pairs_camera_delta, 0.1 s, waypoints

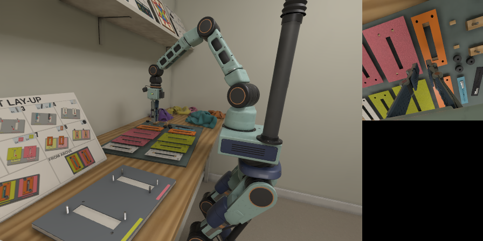R -161 -12 1096, -7 97 24, 27 -21 94, 22. Base. Camera 359, 6 -97 -24

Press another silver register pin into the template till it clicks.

position x=-6 y=-13 z=+53 rotation rx=+0.0 ry=+1.0 rz=+0.1 | base forward=+0 left=+0 turn_left=+0.0
